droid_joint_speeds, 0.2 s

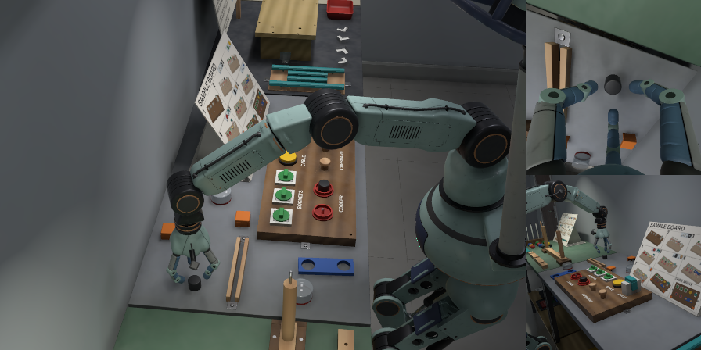R joints -20 61 51 -3 60 33, 611 230 808, 0 0 -100, 98 -20 0, 52, tips 0 -34 146, 30 17 146, -30 17 146. Torso joints 258. Base. Camera 331 1241 1982, 8 -76 -64, -99 -11 0

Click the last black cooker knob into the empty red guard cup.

[0.00, 0.11, -0.05, 0.00, -0.05, 0.00, 0.67, 0.000, 0.019, 0.000, -0.015, -0.011, 0.001, 0.024, -0.014, 0.001, 0.000, 0.000, 0.000, 0.00]
